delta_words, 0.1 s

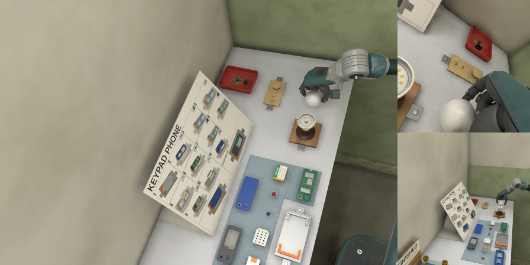R 172 1088 757, -1 100 0, -86 -1 51, 32, tips 15 15 124, 15 79 125, 6 43 65, -10 41 57, -21 40 52. Base. Camera 1148, -18 84 51, 98 20 0

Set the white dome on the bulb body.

R left 5 up 44 near 15 tipaway 0 close 15t501517497i502482497m500501499r499501499l500501499 B500500500
